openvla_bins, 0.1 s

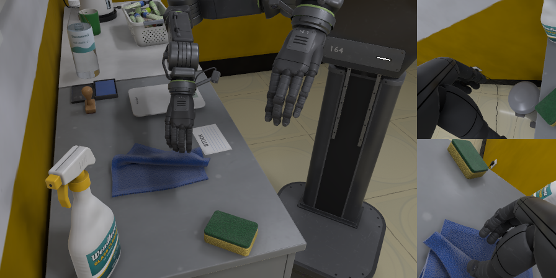R -50 10 913, 0 81 59, -4 59 -81, 31, tips 13 18 104, 17 61 105, 3 61 105, -11 61 102, -23 62 92. L 121 -60 622, 0 81 59, 49 -52 70, 81, tips 13 10 103, 18 -89 104, 3 -90 105, -11 -90 102, -24 -88 86. Camera 622, 0 -81 -59

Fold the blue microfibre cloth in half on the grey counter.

112 125 134 128 139 136 98 128 128 128 128 128 128 128 128 128 128 128 128 128 128 128 128 128 128 128 128 128 255 128 128 128 128 128 128 128 128 128 128 128 128 128 128 128
